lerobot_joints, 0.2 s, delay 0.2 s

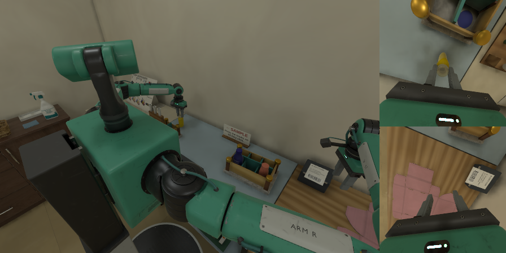R joints 88 76 -80 94 -90 98 -102, 548 -540 241, 0 0 -100, 87 50 0, 52. L joints 86 56 -96 84 88 -80 39, 645 415 108, 1 0 -100, -17 98 0, 28. Torso joints 661. Base. Camera -91 -458 772, 57 60 -56, 70 -71 -6
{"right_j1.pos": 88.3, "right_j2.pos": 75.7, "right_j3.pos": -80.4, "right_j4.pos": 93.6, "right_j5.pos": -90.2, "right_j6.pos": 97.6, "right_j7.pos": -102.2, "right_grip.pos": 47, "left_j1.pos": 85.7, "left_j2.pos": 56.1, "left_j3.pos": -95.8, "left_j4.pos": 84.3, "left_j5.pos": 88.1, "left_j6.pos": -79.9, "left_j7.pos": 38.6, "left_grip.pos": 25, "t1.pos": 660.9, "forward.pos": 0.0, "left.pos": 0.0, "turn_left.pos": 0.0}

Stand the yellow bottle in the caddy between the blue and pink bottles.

{"right_j1.pos": 88.6, "right_j2.pos": 75.6, "right_j3.pos": -80.3, "right_j4.pos": 93.5, "right_j5.pos": -90.1, "right_j6.pos": 98.1, "right_j7.pos": -102.2, "right_grip.pos": 47, "left_j1.pos": 94.9, "left_j2.pos": 57.0, "left_j3.pos": -95.5, "left_j4.pos": 85.8, "left_j5.pos": 92.3, "left_j6.pos": -88.3, "left_j7.pos": 38.7, "left_grip.pos": 17, "t1.pos": 657.0, "forward.pos": 0.0, "left.pos": 0.0, "turn_left.pos": 0.0}
